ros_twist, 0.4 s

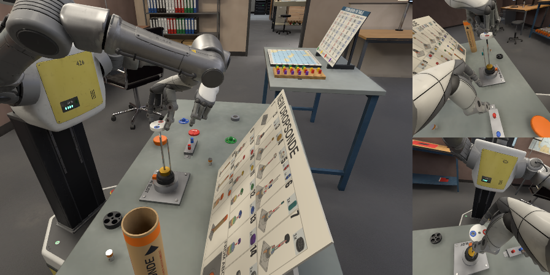R 537 -72 244, -9 -37 -92, -97 25 0, 31, tips 13 16 134, 16 78 135, 7 49 68, -11 47 60. L 537 126 162, -37 -18 -91, -44 90 1, 27, tips 14 -21 134, 16 -81 135, 7 -47 80, -11 -44 71. Base. Camera 933 -574 566, -37 77 -52, 90 43 -1

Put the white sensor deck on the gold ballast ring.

right_twist: {linear: {x: 0.002, y: -0.004, z: -0.018}, angular: {x: 0.05, y: -0.01, z: 0.02}}
right_gripper: {position: 0.016}
right_thumb: {thumb_x: -0.002, thumb_y: 0.000, thumb_z: 0.000}
right_index: {index_x: 0.000, index_y: 0.000, index_z: 0.000}
right_middle: {middle_x: 0.000, middle_y: 0.000, middle_z: 0.000}
right_ring: {ring_x: 0.000, ring_y: 0.000, ring_z: 0.000}
left_twist: {linear: {x: 0.000, y: 0.000, z: 0.000}, angular: {x: 0.00, y: 0.00, z: 0.00}}
left_gripper: {position: 0.027}
left_thumb: {thumb_x: 0.000, thumb_y: 0.000, thumb_z: 0.000}
left_index: {index_x: 0.000, index_y: 0.000, index_z: 0.000}
left_middle: {middle_x: 0.000, middle_y: 0.000, middle_z: 0.000}
left_ring: {ring_x: 0.000, ring_y: 0.000, ring_z: 0.000}
cmd_vel: {linear: {x: 0.000, y: 0.000}, angular: {z: 0.000}}
